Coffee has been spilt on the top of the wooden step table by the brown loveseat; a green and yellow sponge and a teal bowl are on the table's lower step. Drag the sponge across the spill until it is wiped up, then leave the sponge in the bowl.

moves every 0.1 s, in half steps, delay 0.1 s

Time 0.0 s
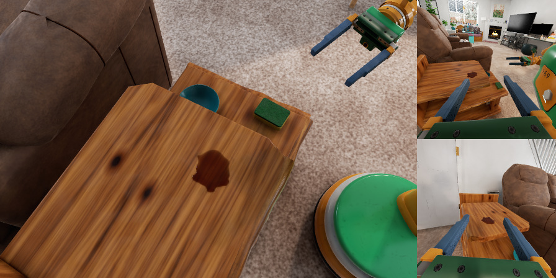C565 R551634347422511438438499578080e639638356 L572609252442526577576481563080e631638208

hold
R500504500 L500504500
R500516500e500514500 L500514500e500514500
R500530500e500530500 L500528500e499530498
R500540500e500540500 L500542500e500540500
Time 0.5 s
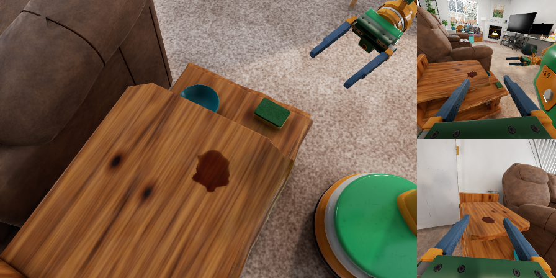C565 R551636347422511438438499578080e639640356 L572611252442526577576481563080e631639208

R500550500e498544496 L500552500e505548507
R500548500e498542496 L502548499e504546505
R502540499e500540500 L502540499e500540500
R502542499e500540500 L500542500e500540500
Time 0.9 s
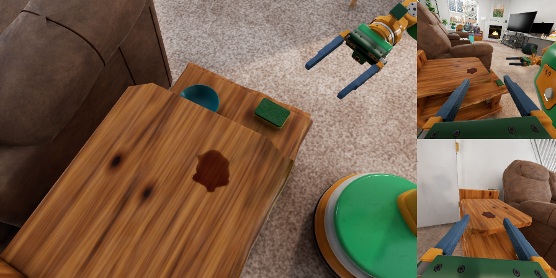C565 R551646347422511438438499578080e639649356 L572622252442526577576481563080e632649209

R500540500e501540502 L500540500e499540498
R500540500e501540502 L500542500e499540498
R501542502e500542500 L500542500e500542500
R501540502e500540500 L501540502e500540500
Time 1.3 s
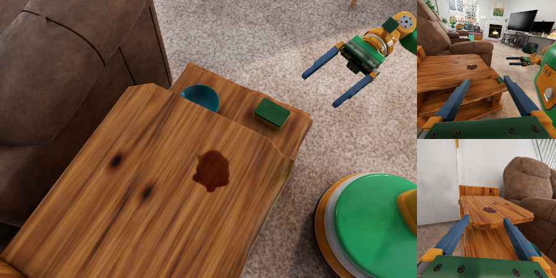C565 R551655347422511438438499578080e639658356 L571631252442526577576481563080e631657209

R500538500e500540500 L501540502e500538500
R500540500e500540500 L500540500e499540498
R500536500e501540502 L500536500e496536495
R500526500e502534506 L502524499e494528492
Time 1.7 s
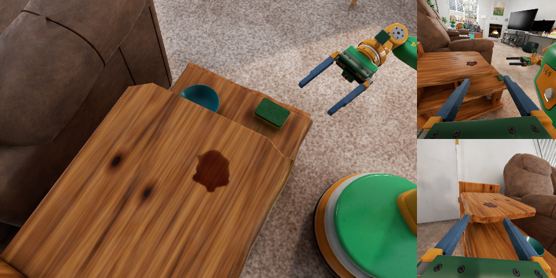C565 R551664347422511438438499578080e639667356 L571639252442526577576481563080e631666209

Re502518504 L502512499e497514493
hold
L500500500
hold
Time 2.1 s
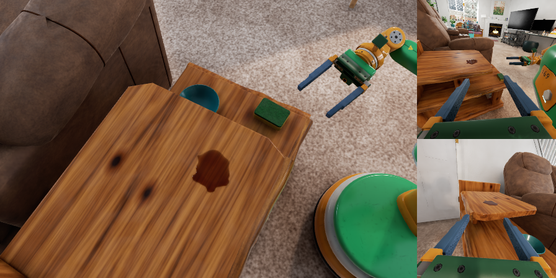C565 R551666347422511438438499578080e639671357 L572642252442526577576481563080e631670207

hold
hold
Re510484509
Re518468518
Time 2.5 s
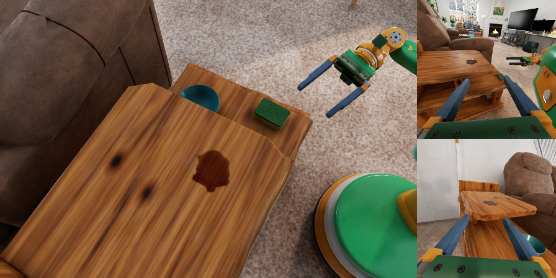C565 R551666347422511438438499578080e639671356 L572642252442526577576481563080e631670207

Re520462522
R498504501e517466519
R489518500500502500500e502492510
R478534500499504498500e487516501
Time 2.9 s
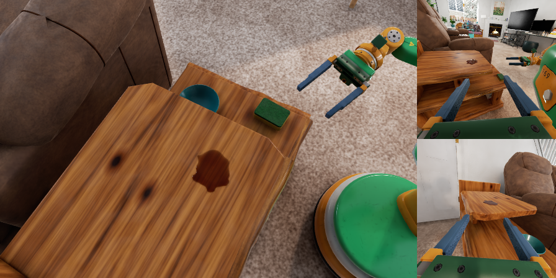C565 R551667347422511438438499578080e643664361 L572642252442526577576481563080e631670208

R462554503498508496500
R446572511498512496500
R436576522499520498500
R429574533502528499500
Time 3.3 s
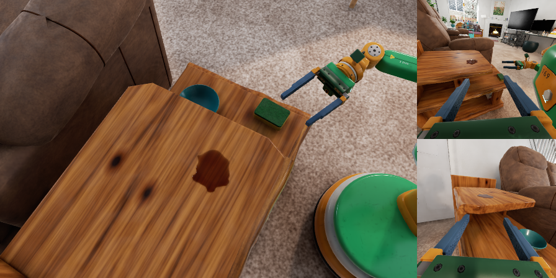C565 R541679348418510443443501582080e637670361 L572642252442526577575481563080e631670208

R435562542504534500500
R444550547505538502500
R455538549503540503500
R463530548502540504500
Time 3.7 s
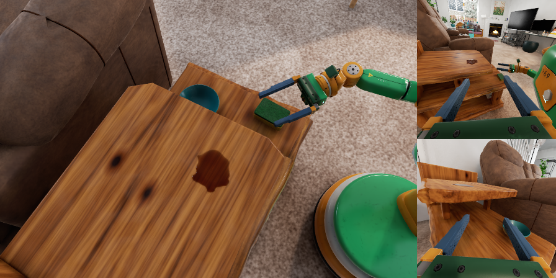C565 R527691357407508465465498594080e629679356 L572642252442526577575481563080e631670207

R471526544499540503500
R476522542499540503500
R482518540499540503500
R487518538496540502500
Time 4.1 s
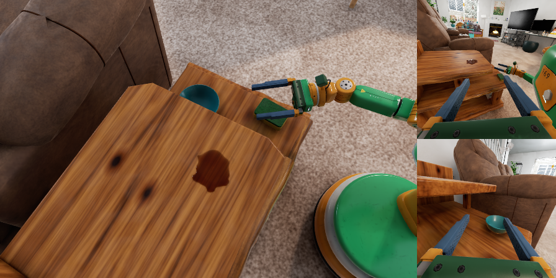C565 R520696366400505493493498600080e624684347 L571642252442526577575481563080e631670207

R494518533494540500500
R501516530494538500500
R508516525492536497500
R512520523491536493500
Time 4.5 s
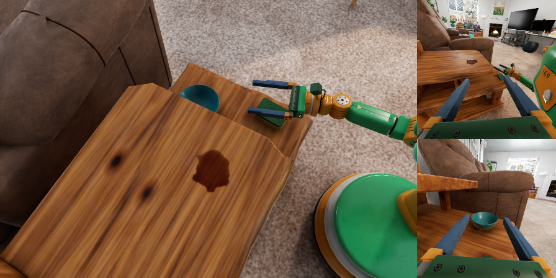C565 R519700373402505522522503598080e621686337 L571642252442526577575481563080e631670208

R518518518490534491500
R526518511488532487500
R534524503485528480500
R538530497482522473500
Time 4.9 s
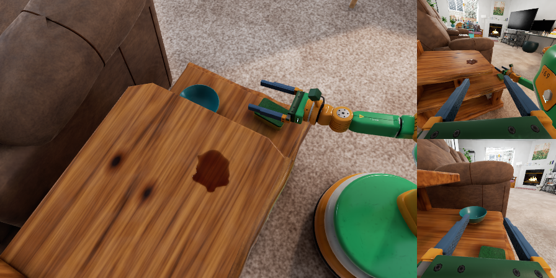C565 R523703376412515544546508589080e625685339 L571642252442526577576481563080e631670208

R538530493481516469500
R537526491483510468500
R535522490484504466500
R532520489486500465500
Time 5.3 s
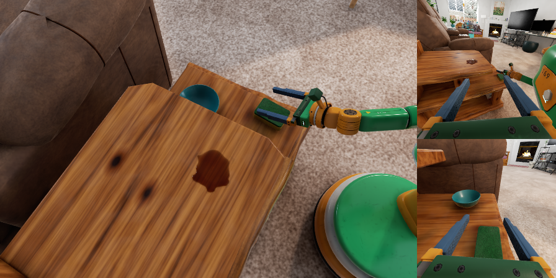C565 R531709374423540549557507582080e628682347 L571642252442526577576481563080e631670208

R529518486486498467500
R526514489490498470500
R518510492492498475500
R511506495494498485500
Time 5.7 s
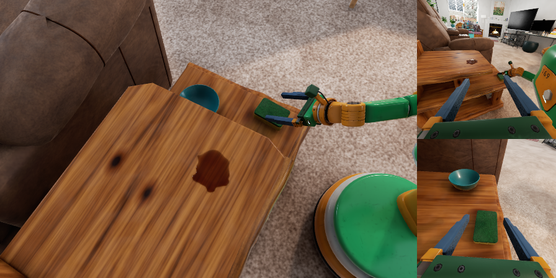C565 R538713371435562544556501583080e627680354 L572642252442526577576481563080e631670208

R506502500497498493500
hold
hold
hold
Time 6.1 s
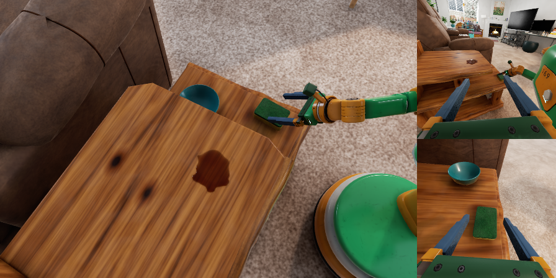C565 R539714371438566542555500583080e626680356 L572642252442526577576481563080e631670208

R492512508
R484528513
R483542516498502501500
R484550513
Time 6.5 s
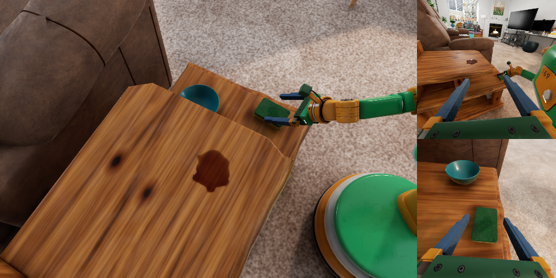C565 R536718373438566542556500583080e624681357 L572642252442526577575481563080e631670208

R490546508
R499536503
R502520499
hold
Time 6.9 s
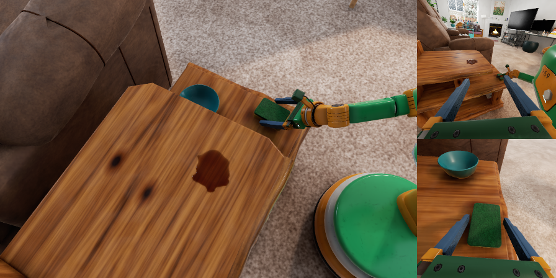C565 R534727374438566542556500583080e622682356 L571642252442526577575481563080e631670208

hold
hold
R502500499500500500460
R502500499500500500460
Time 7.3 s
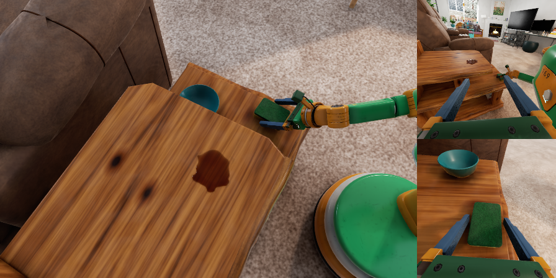C565 R534727374438566542556500583080e622682355 L571642252442526577576481563080e631670208

R500500500500500500460
R500500500500500500479
hold
hold
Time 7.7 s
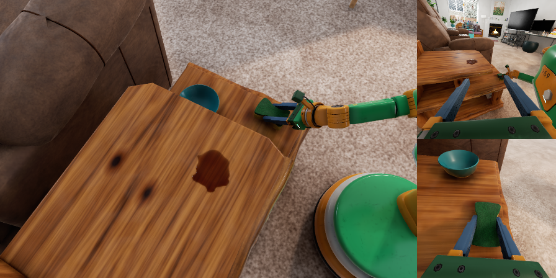C565 R535727374438566542556500583041e622682355 L572642252442526577576481563080e631670208

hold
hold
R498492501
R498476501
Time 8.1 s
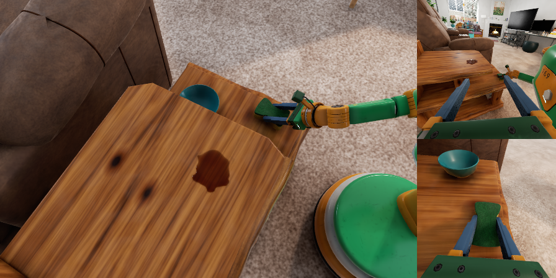C565 R535726374438566542556500583041e622682355 L572642252442526577576481563080e631670208

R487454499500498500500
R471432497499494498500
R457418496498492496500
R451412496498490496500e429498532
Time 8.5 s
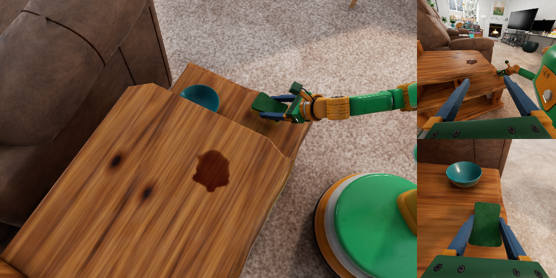C565 R530715373438567540554500584055e619681359 L572642252442526577576481563080e631670208

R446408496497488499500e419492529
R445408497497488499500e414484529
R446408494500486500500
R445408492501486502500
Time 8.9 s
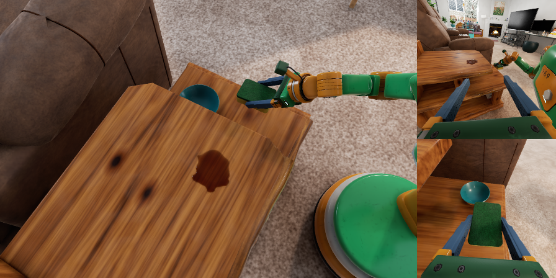C565 R519695373436570533546500589063e601680366 L571642252442526577575481563080e631670208

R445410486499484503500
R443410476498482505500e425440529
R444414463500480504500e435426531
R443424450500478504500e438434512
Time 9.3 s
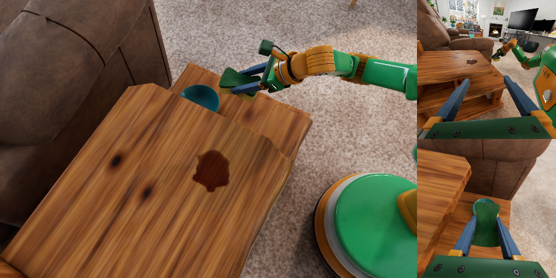C565 R507676368432569525535500594041e583669372 L571642252442526577575481563080e631670208

R445440434500478506500
R446458416499476507500
R448476405499476507500e451480464
R452494399500478504500
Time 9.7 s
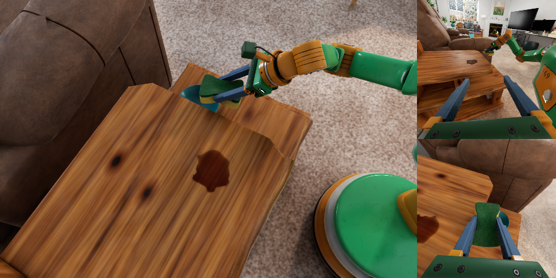C565 R495664353428568515520500598041e569658370 L571642252442526577575481563080e631670208

R459514405499480503500
R465532415499484503500
R478540440499488503500
R491540467
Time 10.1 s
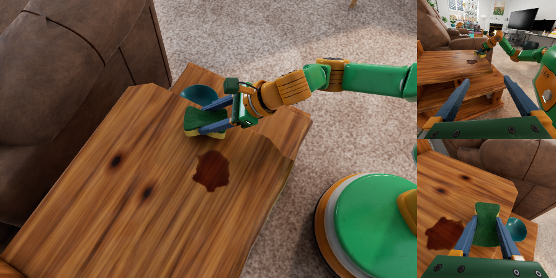C565 R487668335426567507508499600041e561657360 L571642252442526577575481563080e631670207

R498532486
hold
hold
hold
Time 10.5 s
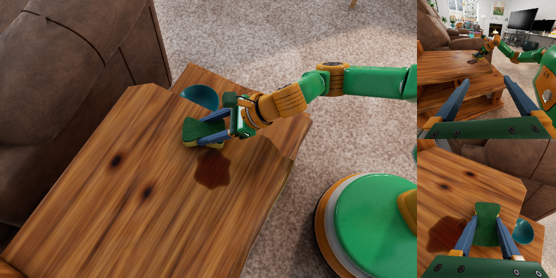C565 R486672332426567505506500600041e562660359 L572642252442526577576481563080e631670207

R501504497
R503504481500496500500
R504502462500494500500
R503502445497494499500
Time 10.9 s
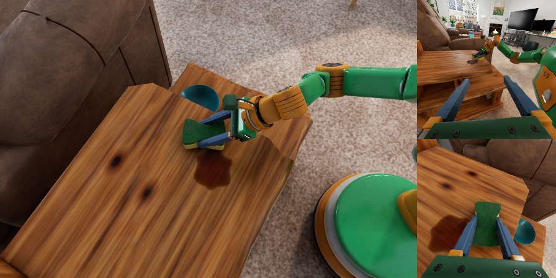C565 R486673330425567504505499600041e562660358 L571642252442526577576481563080e631670208

R502502436497492499500
R500502433500492500500
R500502431500492500500
R500502431498490501500
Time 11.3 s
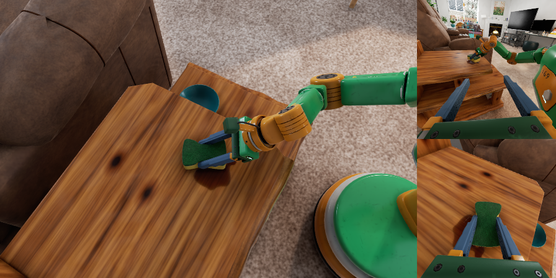C565 R486673317426567501500499600041e558660351 L571642252442526577575481563080e631670207

R500502431498490501500
R500502433498492501500
R502500432498492501500
R508500436497490499500
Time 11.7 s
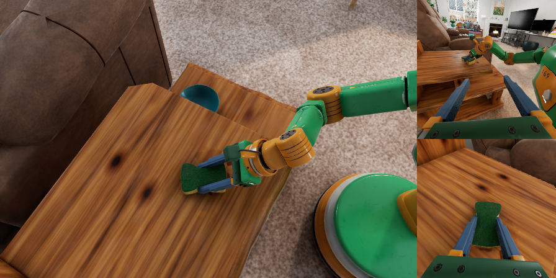C565 R486673303425567496495499600041e556659342 L571642252442526577575481563080e631670207

R517502447497492499500
R527502482
R531500522500502500500
R522502549500506500500
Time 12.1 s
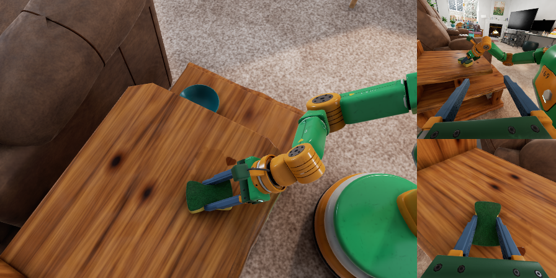C565 R490673296426567493491500600041e555659337 L571642251442526577576481563080e631670207

R508502562500506500500
R502502568499506498500
R502504568499508498500
R502504568502510499500
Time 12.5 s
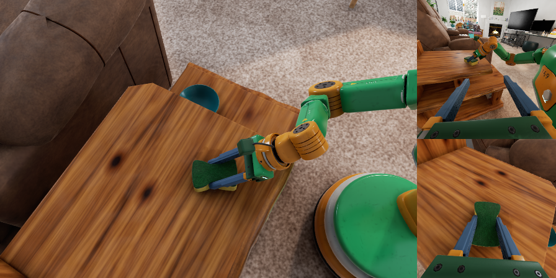C565 R492673308425567496495501600041e558661347 L572642252442526578576481563080e631670207

R502502568502510499500
R500502569502508499500
R501502566502508499500
R502502558500508500500
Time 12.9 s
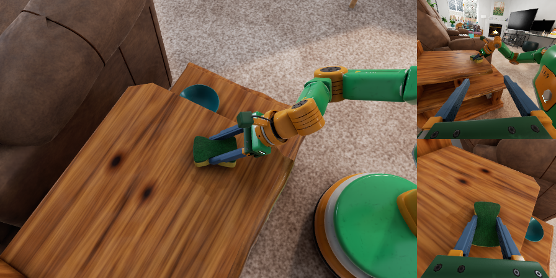C565 R492673323425566500501500600041e561661356 L572642252442526578576481563080e631670208

R501502545500506500500
R500502526
R500502511
R502504504502502499500
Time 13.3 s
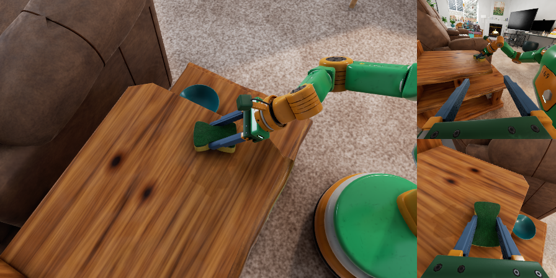C565 R492673330425566502504501600041e564660363 L571642252442526577576481563080e631670208

hold
R501502502
R501498502500500500500
R500484506
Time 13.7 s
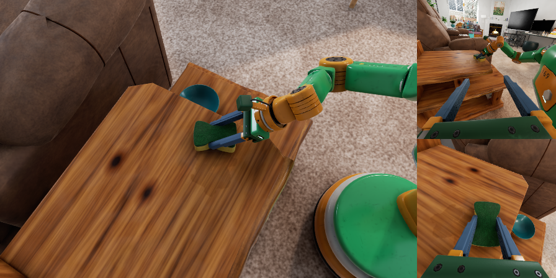C565 R492673330425567503504500600041e564660363 L571642252442526577576481563080e631670207

R500470515499502498500
R499466544501508497500
R501468575500514496500
R501474597500516496500
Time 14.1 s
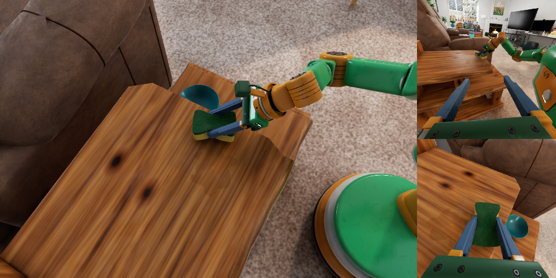C565 R492667337427568506508500600041e563657364 L571642252442526577576481563080e631670207

R500484604500516496500
R497496607500516496500
R493506609501516497500e526490531
R487526600502514499500
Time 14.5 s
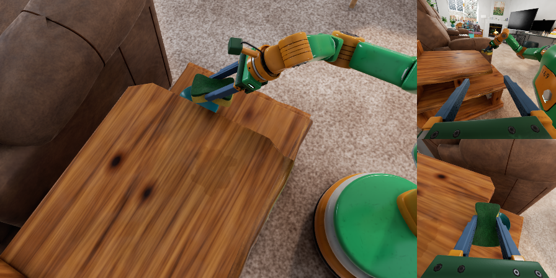C565 R491665360431571513519500598041e568652373 L571642252442526577576481563080e631670208

R483548589502514499500
R478568572503512501500
R476584553503508503500
R474594532503504507500
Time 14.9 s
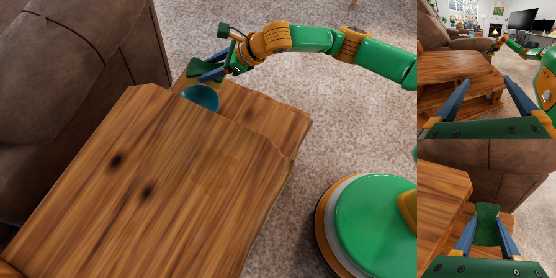C565 R486677378432571519527500596041e573653377 L571642252442526577576481563080e631670207

R473598518504502509500
R474596506504502509500
R478588498504500509500
R485566495503498507500
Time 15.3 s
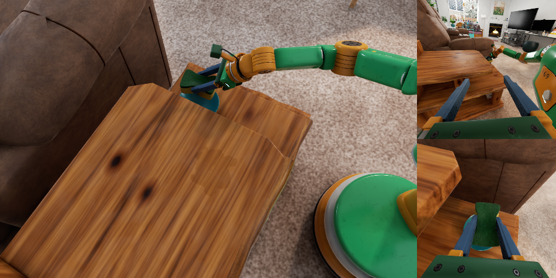C565 R480697381429567521529500596041e574660373 L571642252442526577575481563080e631670207

R491544495502498506500
R497522497
hold
R501500497
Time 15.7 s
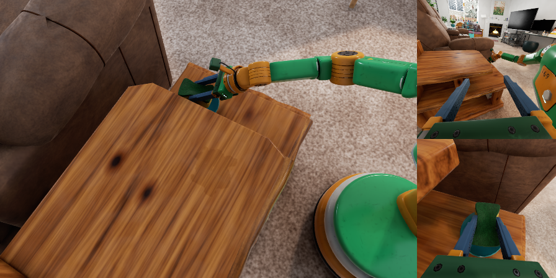C565 R478705381426564521528500596041e573664370 L571642252442526577575481563080e631670207

hold
hold
hold
R502498499
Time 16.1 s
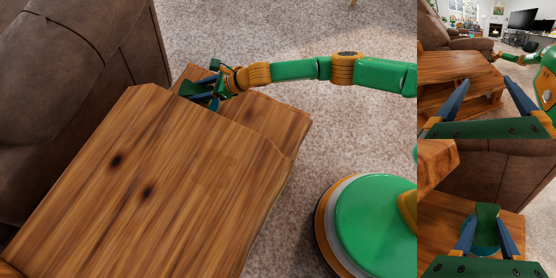C565 R478706381426564521528500596041e573664369 L571642252442526577575481563080e631670207

hold
hold
R503512497501500502500
R503526492
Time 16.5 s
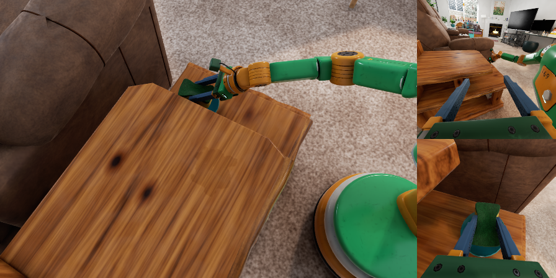C565 R478706380426564521528500596041e573664369 L571642252442526577576481563080e631670207

R501536493
R502540495
R503540497501500502500
R502536499
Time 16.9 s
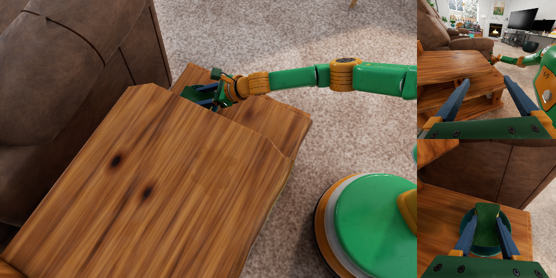C565 R478714379426563521528500596041e573667367 L571642252442526577575481563080e631670207

R502530499
R502524499
R502514499
hold
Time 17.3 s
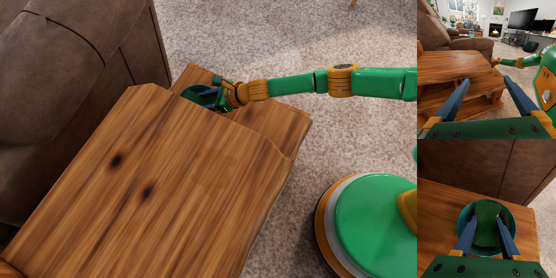C565 R478720379425563521527500596041e572669364 L571642252442526577575481563080e631670207

hold
hold
R500502500499500498535
hold
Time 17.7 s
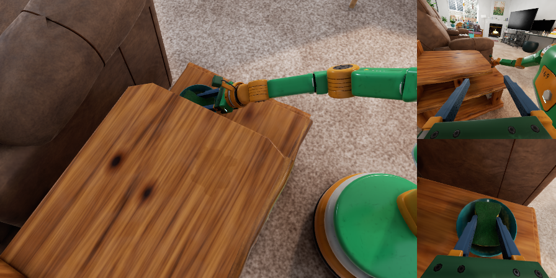C565 R478721379425563521527500596041e572669363 L571642252442526577576481563080e631670207

R502500499500500500500
hold
hold
hold
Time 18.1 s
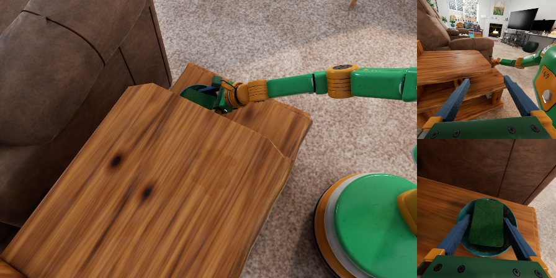C565 R478721379426563521528500596076e572669363 L571642252442526577576481563080e631670207

R502496499
R508482499e511504506
R516464496
R529444492
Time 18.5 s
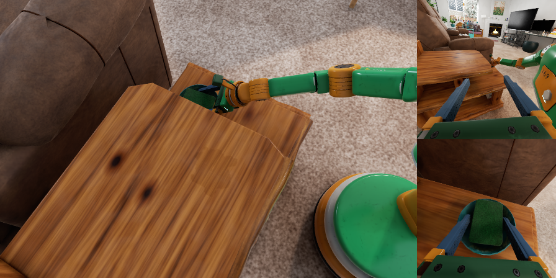C565 R479718379426563521528500596076e573669364 L571642252442526577576481563080e631670207

R542428487
R551426483
R555434482e543482541
R546452485
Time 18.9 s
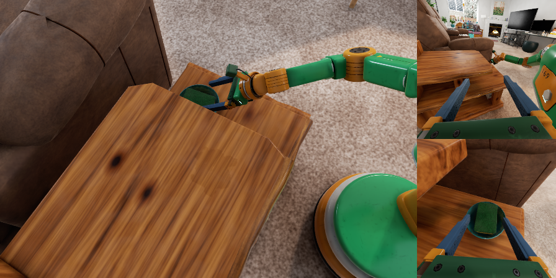C565 R489704376425563521528500596076e582667374 L571642252442526578576481563080e631670208

R531468492
R516484496
hold
hold
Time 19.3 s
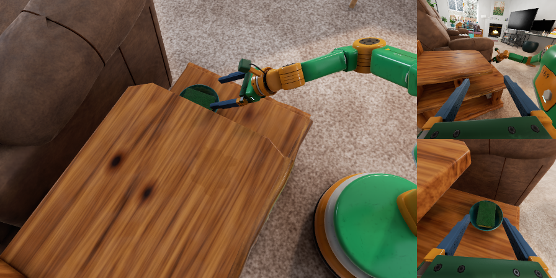C565 R495698374426563521528500596076e587664378 L571642252442526577576481563080e631670207

hold
hold
hold
hold
